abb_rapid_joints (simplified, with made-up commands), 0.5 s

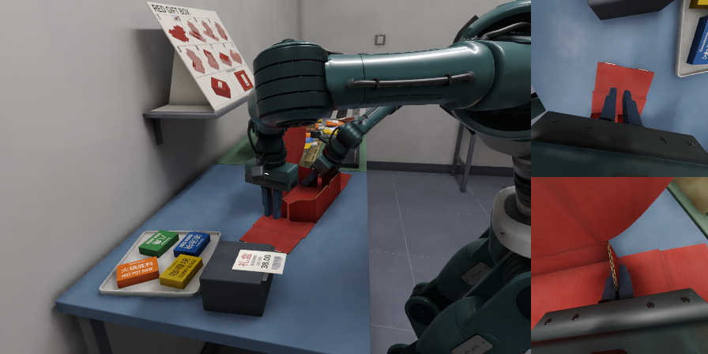R joints 67 31 -101 99 25 -62 86, 525 -95 18, 62 5 -78, 9 -100 0, 3. L joints 93 49 -114 104 87 -67 147, 447 229 82, 3 -3 -100, 100 4 2, 12. Torso joints 419. Base. Camera 67 802 453, 53 -76 -38, -83 -55 -4
T_ROB_R: MoveAbsJ [67.1,31.2,-101.3,99.2,24.7,-62.5,85.6], v10, fine, tool0;
T_ROB_R: g_MoveTo 2.6;
T_ROB_L: MoveAbsJ [93.4,49.1,-113.9,103.9,86.8,-66.8,147.2], v10, fine, tool0;
T_ROB_L: g_MoveTo 12.1;
Set_torso [419.0];
Set_base [0.0,0.0,0.0];

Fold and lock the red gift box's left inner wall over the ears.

T_ROB_R: MoveAbsJ [65.4,30.8,-102.0,97.7,22.1,-61.5,87.2], v30, fine, tool0;
T_ROB_R: g_MoveTo 3.2;
T_ROB_L: MoveAbsJ [87.9,52.0,-115.6,96.2,85.3,-60.9,145.1], v150, fine, tool0;
Set_torso [417.8];
Set_base [0.0,-0.1,0.0];
